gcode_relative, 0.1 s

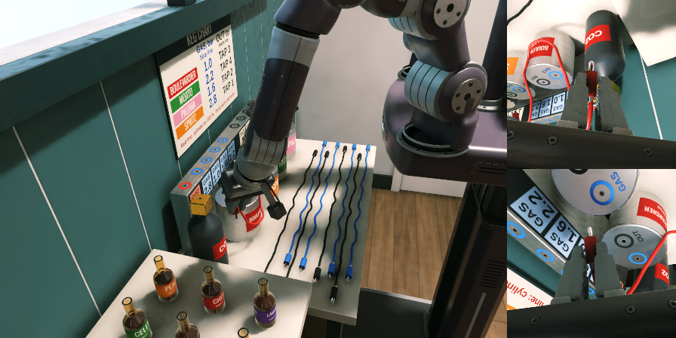R 500 22 236, 45 11 -89, -82 44 -36, 14. L 434 322 257, 42 -28 -86, 69 71 10, 14. Base. Camera 170 891 740, 30 -79 -54, -95 -31 -7

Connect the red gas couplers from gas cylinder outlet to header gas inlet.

T1 G91 G1 X11.4 Y25.5 Z7.0 A4.9 B-0.2 C-1.8 S0.0
T2 G91 G1 X12.3 Y9.9 Z8.8 A-2.5 B-2.1 C-0.2 S0.3
